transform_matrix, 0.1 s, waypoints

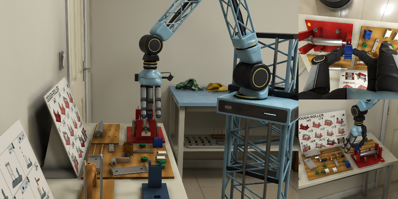R 527 -264 1015, 1 0 -100, 74 67 1, 20, tips 0 -22 175, 30 103 173, 0 21 177, -30 103 173. Base. Camera 1805 712 1404, -78 -59 -21, -61 79 2
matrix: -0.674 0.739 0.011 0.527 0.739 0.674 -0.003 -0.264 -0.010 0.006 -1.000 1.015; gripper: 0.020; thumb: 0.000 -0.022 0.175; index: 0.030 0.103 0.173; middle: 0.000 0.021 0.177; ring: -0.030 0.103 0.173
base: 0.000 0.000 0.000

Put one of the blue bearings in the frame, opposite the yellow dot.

matrix: -0.674 0.739 0.010 0.528 0.739 0.674 -0.003 -0.264 -0.009 0.006 -1.000 1.012; gripper: 0.006; thumb: 0.000 -0.011 0.171; index: 0.030 0.109 0.169; middle: 0.000 0.005 0.171; ring: -0.030 0.109 0.170
base: -0.001 0.000 0.000
